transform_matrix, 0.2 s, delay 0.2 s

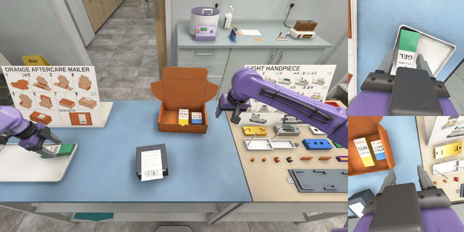R 557 -219 153, 26 -1 -96, -6 -100 0, 60. L 458 522 42, 3 -17 -98, -99 -16 0, 61. Base. Head 0 49. Camera 129 1 630, 66 0 -75, 0 -100 0
right matrix: 0.963 -0.058 0.262 0.557 -0.057 -0.998 -0.011 -0.219 0.262 -0.004 -0.965 0.153; gripper: 0.060
left matrix: 0.159 -0.987 0.026 0.458 -0.971 -0.161 -0.175 0.522 0.177 0.002 -0.984 0.042; gripper: 0.061
base: 0.000 0.000 0.000
head: 0.001 0.849

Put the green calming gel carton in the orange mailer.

right matrix: 0.963 -0.058 0.262 0.557 -0.057 -0.998 -0.011 -0.220 0.262 -0.004 -0.965 0.153
left matrix: 0.159 -0.987 0.029 0.458 -0.971 -0.162 -0.173 0.522 0.176 -0.001 -0.984 0.035; gripper: 0.021
